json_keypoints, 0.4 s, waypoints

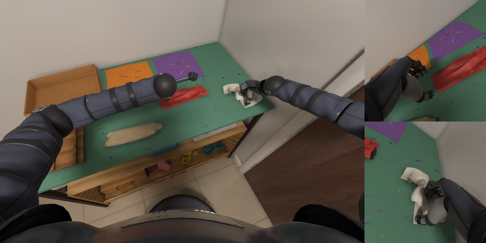R 640 -311 796, 3 4 -100, 100 1 3, 64, tips 15 8 124, 21 87 125, 5 86 125, -12 87 121, -27 89 109. L 580 79 893, 15 1 -99, -91 -38 -14, 45, tips 15 -17 124, 21 -77 125, 4 -77 125, -12 -77 122, -27 -79 110. Base. Head 0 58. Camera 119 0 1405, 53 0 -85, 0 -100 0
{"right": {"points": [636.9, -315.2, 915.8, 598.1, -311.4, 794.8, 682.0, -310.6, 797.1], "thumb": [14.6, 7.5, 124.0], "index": [20.8, 86.5, 125.3], "middle": [4.5, 86.4, 124.6], "ring": [-12.3, 86.8, 121.3], "little": [-27.5, 88.9, 109.3]}, "left": {"points": [561.8, 78.6, 1011.2, 550.0, 67.0, 888.0, 609.3, 91.8, 897.1], "thumb": [14.8, -16.7, 124.4], "index": [21.2, -76.5, 125.2], "middle": [4.0, -76.8, 125.5], "ring": [-12.2, -77.0, 121.7], "little": [-27.5, -78.8, 109.5]}, "base": [0.0, 0.0, 0.000], "head": [0.002, 1.014]}

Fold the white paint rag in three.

{"right": {"points": [633.5, -315.3, 915.8, 601.8, -311.3, 795.2, 670.3, -310.7, 796.7], "thumb": [14.6, 14.9, 124.0], "index": [20.8, 78.1, 125.2], "middle": [3.7, 78.6, 124.7], "ring": [-12.3, 77.8, 121.3], "little": [-27.3, 81.9, 109.5]}, "left": {"points": [562.9, 78.9, 1011.0, 550.6, 66.8, 888.0, 609.6, 91.5, 896.6], "thumb": [14.9, -17.1, 124.4], "index": [21.2, -76.6, 125.2], "ring": [-12.2, -77.1, 121.7], "little": [-27.4, -79.0, 109.5]}, "head": [0.003, 1.013]}
